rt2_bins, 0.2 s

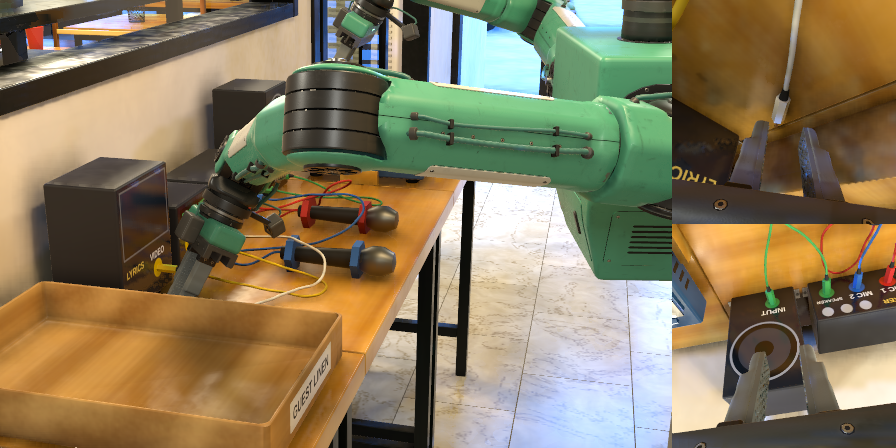R 499 -487 254, 48 -10 -87, 21 98 1, 25. L 677 102 38, 44 25 -86, -49 87 0, 25. Base. Camera 397 1293 541, 5 -95 -31, -100 -5 0

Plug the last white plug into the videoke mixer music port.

0 128 128 128 128 128 128 196 128 127 126 128 128 127 196 128 128 128
